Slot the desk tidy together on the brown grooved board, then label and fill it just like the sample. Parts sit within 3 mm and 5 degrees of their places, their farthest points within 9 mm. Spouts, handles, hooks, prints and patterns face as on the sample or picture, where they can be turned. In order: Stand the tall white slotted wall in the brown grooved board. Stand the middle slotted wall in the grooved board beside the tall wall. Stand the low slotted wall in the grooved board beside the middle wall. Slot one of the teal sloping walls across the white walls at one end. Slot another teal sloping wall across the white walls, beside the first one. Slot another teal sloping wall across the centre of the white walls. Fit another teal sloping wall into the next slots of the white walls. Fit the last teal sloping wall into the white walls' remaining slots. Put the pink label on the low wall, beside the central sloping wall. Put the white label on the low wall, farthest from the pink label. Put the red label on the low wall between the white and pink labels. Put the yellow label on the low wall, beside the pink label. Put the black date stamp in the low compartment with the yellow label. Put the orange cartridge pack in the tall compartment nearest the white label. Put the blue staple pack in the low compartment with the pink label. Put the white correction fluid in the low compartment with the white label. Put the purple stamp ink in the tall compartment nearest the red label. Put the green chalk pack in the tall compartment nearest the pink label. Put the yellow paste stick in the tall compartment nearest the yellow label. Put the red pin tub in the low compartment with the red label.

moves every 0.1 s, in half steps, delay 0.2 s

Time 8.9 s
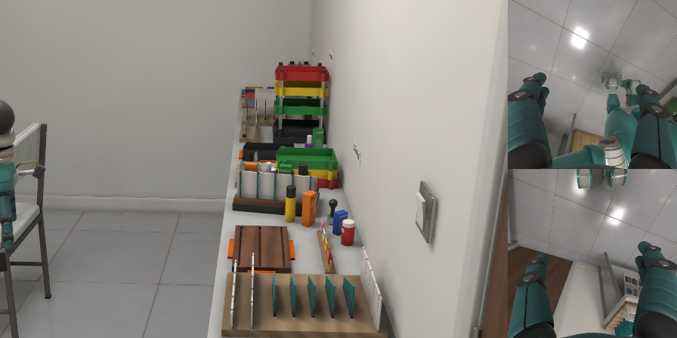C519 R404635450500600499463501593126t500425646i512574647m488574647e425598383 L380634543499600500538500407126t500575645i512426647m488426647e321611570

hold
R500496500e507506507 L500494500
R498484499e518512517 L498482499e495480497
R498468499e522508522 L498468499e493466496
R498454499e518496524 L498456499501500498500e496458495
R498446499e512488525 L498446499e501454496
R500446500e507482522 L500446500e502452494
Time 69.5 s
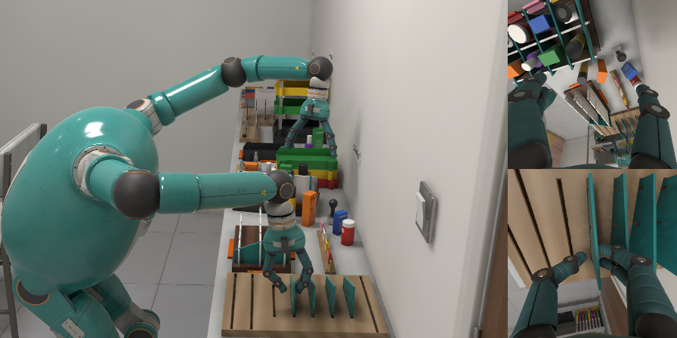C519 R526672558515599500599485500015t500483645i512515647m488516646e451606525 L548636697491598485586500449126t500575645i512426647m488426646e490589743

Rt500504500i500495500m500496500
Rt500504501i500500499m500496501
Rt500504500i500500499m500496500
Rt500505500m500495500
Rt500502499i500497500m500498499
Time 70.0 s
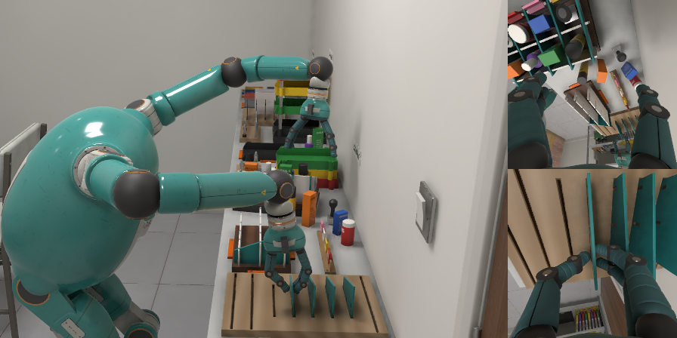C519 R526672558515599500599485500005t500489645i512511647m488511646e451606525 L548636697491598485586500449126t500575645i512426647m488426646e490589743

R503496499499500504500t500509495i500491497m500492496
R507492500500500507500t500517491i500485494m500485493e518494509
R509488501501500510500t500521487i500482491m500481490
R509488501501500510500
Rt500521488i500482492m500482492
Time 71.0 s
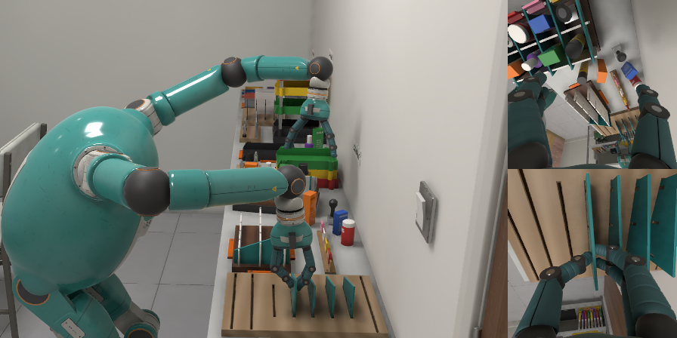C519 R528669558508600500600492499000t500494644i512509646m488508646e456606527 L548636697491598485586500449126t500575645i512426647m488426646e490589743

R498476503500498500500
R499468512502488501500
R499462523503478499500
R497460534504472501500
R496460538504468501500
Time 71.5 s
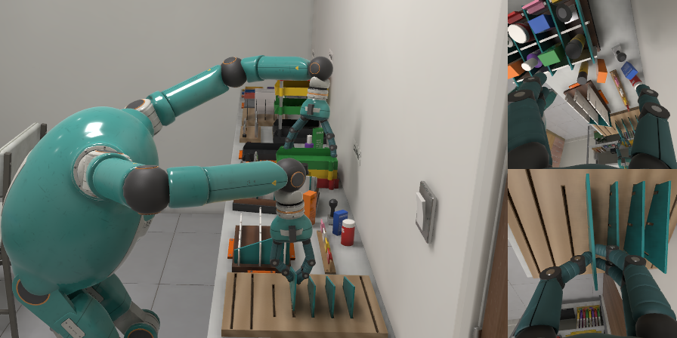C519 R528664560508600501600492506000t500493644i512509646m488508646e456604527 L548636697491598485586500449126t500575645i512426647m488426646e490589743

R497460541504464501500
R497462541505464503500
R497464544505464503500
R496470545506464502500
R497474548506464502500
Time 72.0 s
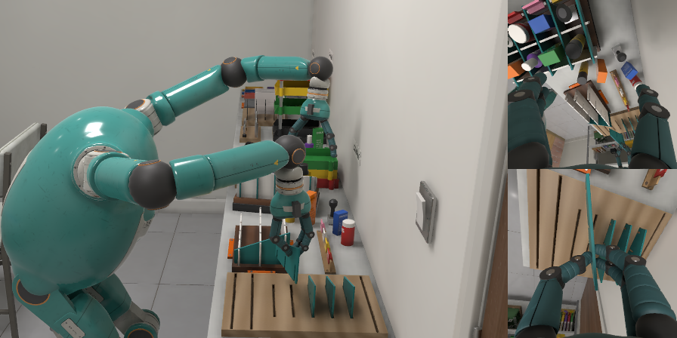C519 R527653570505600507593492536000t500493644i512509646m488508646e460603530 L548636697491598485586500449126t500575645i512426647m488426646e490589743

R495478550503464502500
R496482553503464502500e527492521
R496486553504464505500i500482491m500483492e529490525
R495490554504466505500
R495492557505466503500
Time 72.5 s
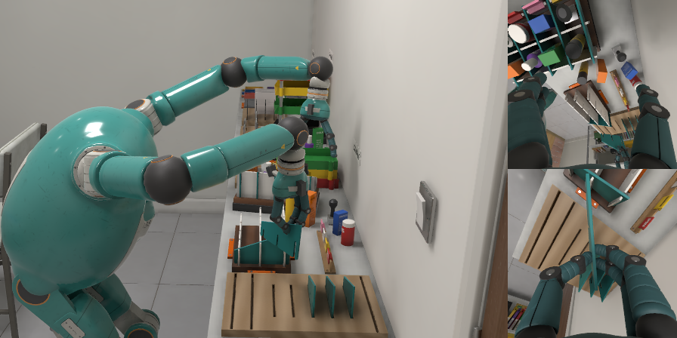C519 R525647584500599512575492565000t500493644i512509646m488508646e467601535 L548636697491598485586500449126t500575645i512426647m488426646e490589743

R495492557503464502500
R495494557502464504500
R494494559504464505500
R494492559504464505500
R495492557502464504500
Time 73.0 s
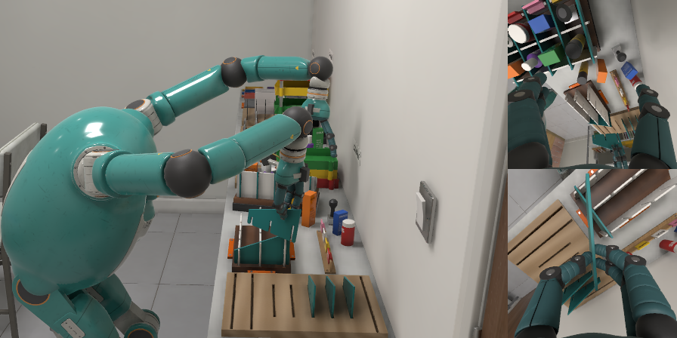C519 R524645598493599514553492585000t500493644i512509646m488508646e474601541 L548636697491598485586500449126t500575645i512426647m488426646e490589743

R495492557502466504500
R495494557501466506500e534496547
R495494557501466506500e531494547
R495498550501468503500
R497504541501474503500
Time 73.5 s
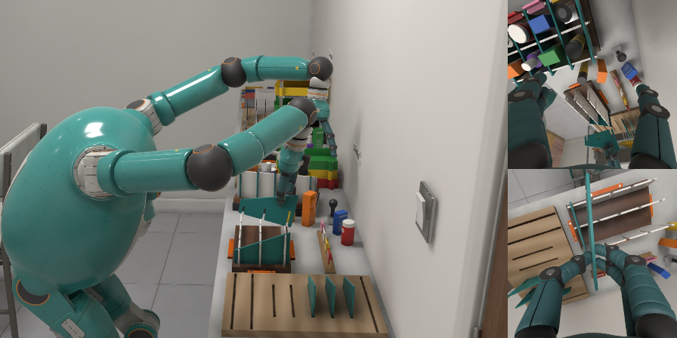C519 R523643614483598512522492597000t500493644i512509646m488508646e484602552 L548636697491598485586500449126t500575645i512426647m488426646e490589743

R498516525501484503500t500520489i500481490
R499518512
R499514502500498500500
hold
hold
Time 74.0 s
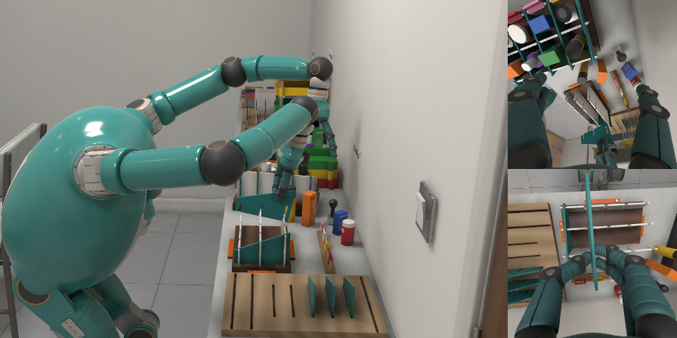C519 R522645623479597509503492600000t500493644i512508646m488508646e489603560 L548636697491598485586500449126t500575645i512426647m488426646e490588743

hold
R501502498
R502506497502502501500
R503508495503502502500
R503510495
R501512498
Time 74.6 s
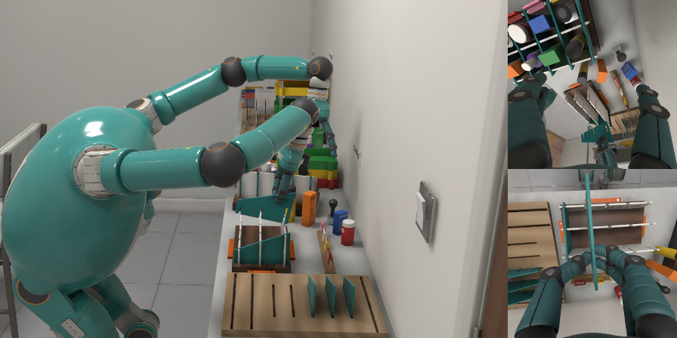C519 R522646623479597509503492600000t500493644i512508646m488508646e489604560 L548636697491598485586500449126t500575645i512426647m488426646e490588743

R500512500
R500510500
R500512500
R500512500
hold
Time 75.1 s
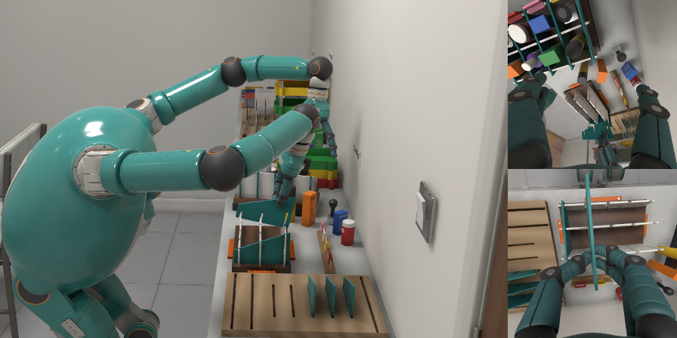C519 R522649622478597510503490599000t500493644i512508646m488508646e489606559 L548636697491598485586500449126t500575645i512426647m488426646e490588743

hold
hold
R500506500
R500514500
R498518499499502497500
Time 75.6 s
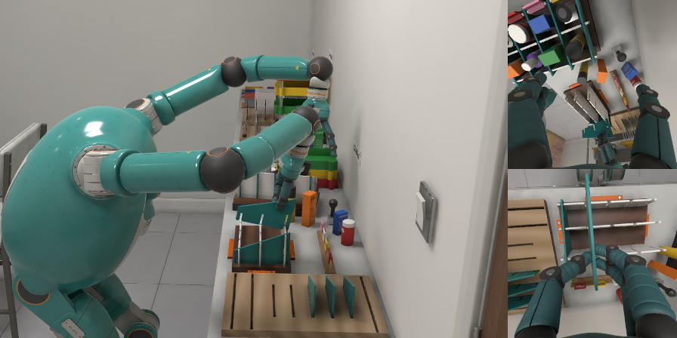C519 R522651622478597510503490599000t500493644i512508646m488508646e489606559 L548636697491598485586500449126t500575645i512426647m488426646e490588743

R497518501501502496500
R493516500501500488500
R486516500500498478500
R483518500501500474500e478494468
R486520500500500476500e478492471
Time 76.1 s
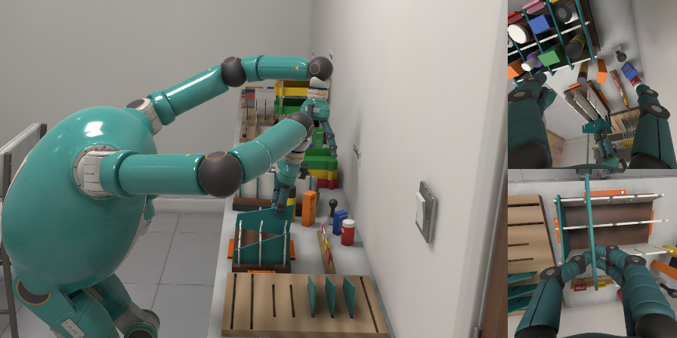C519 R521655622488599510502490599000t500493644i512508646m488508646e487607555 L548636697491598485586500449126t500575645i512426647m488426646e490588743

R493520500500500486500
R498522499
R501522498
R500524500t500519489i500480489
R500524500
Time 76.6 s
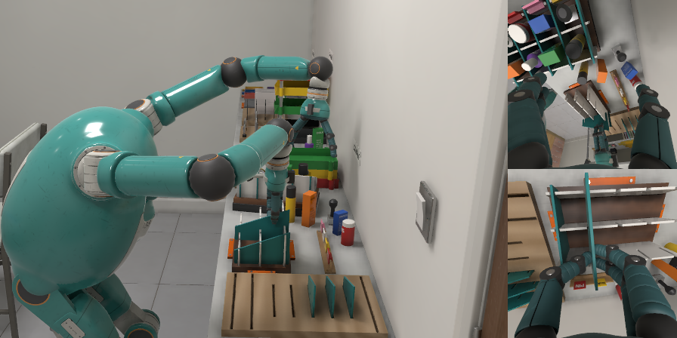C519 R519660622499599510501490599000t500493644i512508646m488508646e484607551 L548636697491598485586500449126t500575645i512426647m488426646e490589743

R500524500
R500524500
R500524500
R500524500
R500522500
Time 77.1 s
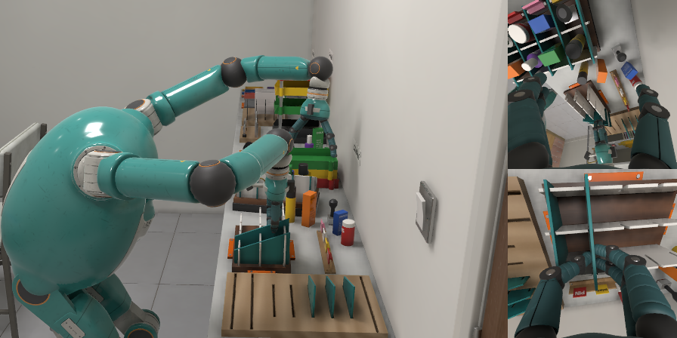C519 R519666622499599510501490599000t500493644i512508646m488508646e485610550 L548636697491598485586500449126t500575645i512426647m488426646e490589743

R501518498
R501514498
R501518498
R499522497
Rt500520488i500483492
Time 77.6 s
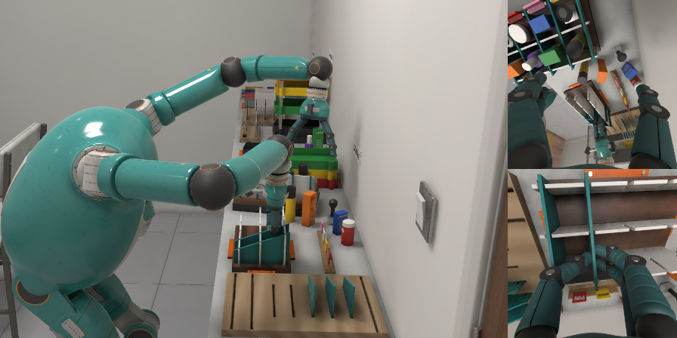C519 R519670622499599511501489599000t500494644i512508645m488508646e485612550 L548636697491598485586500449126t500575645i512426647m488426646e490589743

R499520497
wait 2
R500510500t500515493i500486495m500486494
R500502500t500505498i500495498m500495498
R500502500t500499500i500501500m500501500
R500500500t500498500i500502500m500502500
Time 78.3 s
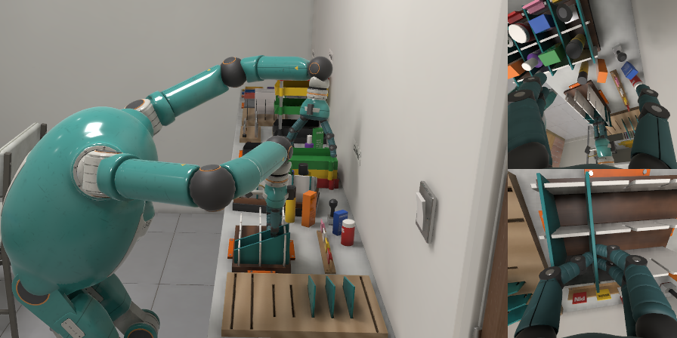C519 R519670622499599511501489599000t500495643i512509646m488509646e485612550 L548636697491598485586500449126t500575645i512426647m488426646e490589743

R500490500t500497500i500503500m500503500
R500474500t500496500i500503500m500503500
R502454497500506500500m500503500
R504446491500516500500t500495501i500502500m500503500e492468497
R507458476500526500500t500492501i500505500m500505500
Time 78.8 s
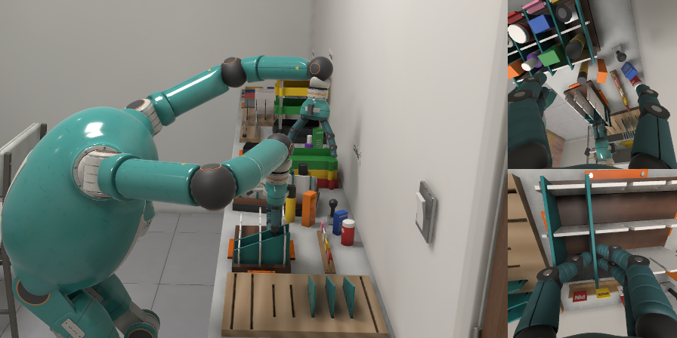C519 R519666622499599510502490599006t500490644i512513646m488513647e484610550 L548636697491598485586500449126t500575645i512426647m488426646e490589743

R511474462501532498500t500492501
R513488451500536500500t500494501
R515494445500536500500m500502500
R515498442501538498500t500498501i500501500
R515500442501538498500
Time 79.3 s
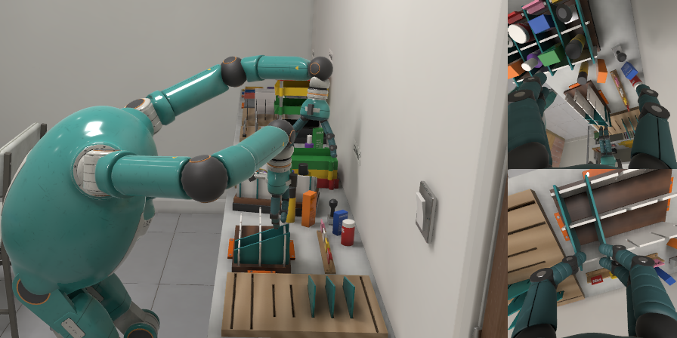C519 R521658614502599510525489596019t500482645i512518646m488518647e480606546 L548636697491598485586500449126t500575645i512426647m488426646e490588743

R516500443501536498500
R517500442500536500500
R516500441500538500500
R515500442501538498500
R516498443501538498500e473490482
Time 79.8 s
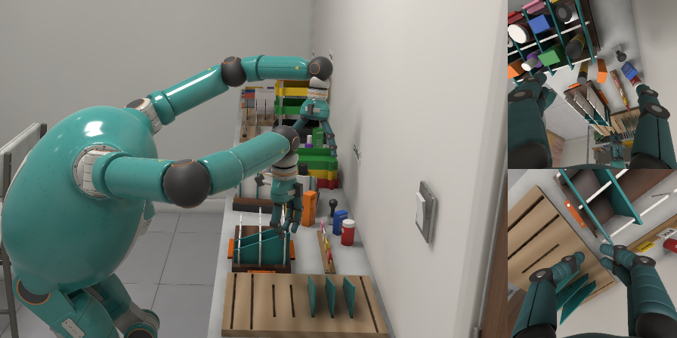C519 R526658599506599510557488581022t500480646i512519646m488519647e472606538 L548636697491598485586500449126t500575645i512426647m488426646e489588743

R516500443500536500500
R515500442498536499500
R516500441499536497500
R515500442501538498500
R516500443500538500500
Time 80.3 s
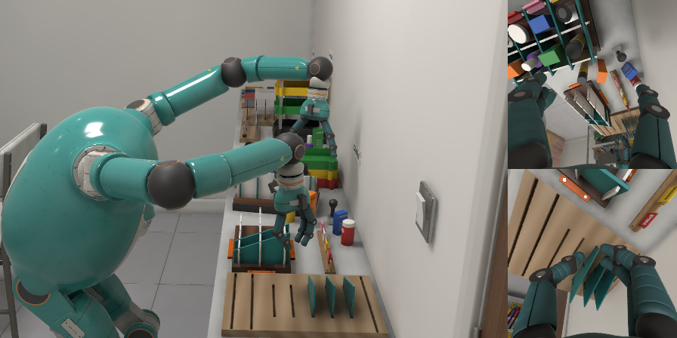C519 R530658581511599507584487553022t500480646i512519646m488519647e464605532 L548636697491598485586500449126t500575645i512426647m488426646e490589743

R516500443498536499500
R516500443499536497500
R515502445499538497500
R514506447498536499500
R511518459498530499500
